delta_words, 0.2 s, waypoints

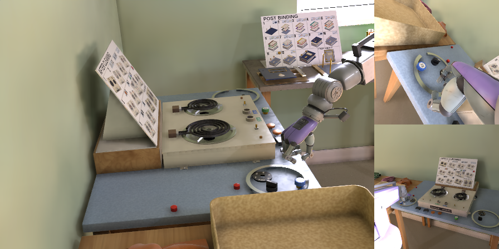R 280 626 1128, 0 100 0, -90 0 -44, 7, tips 17 29 104, 18 66 104, 6 36 87, -9 31 78, -19 32 71. Base. Camera 662, -3 39 92, 100 8 0

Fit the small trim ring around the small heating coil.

R left 1 down 15 tipaway 0 open 1t500500500i500499500m500500500r500500500l501500500
